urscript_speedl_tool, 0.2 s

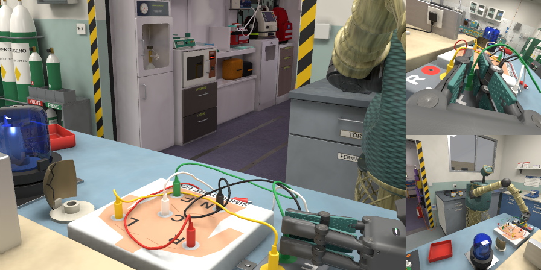R 124 280 481, -94 -3 34, 34 1 94, 11. Base. Camera 360, 0 29 96, 100 0 0

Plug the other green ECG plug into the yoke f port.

speedl(in_tool([0.000, 0.000, 0.000, 0.00, 0.02, 0.00]), a=5)
rq_move(204)
set_base([0.000, 0.000, 0.00])
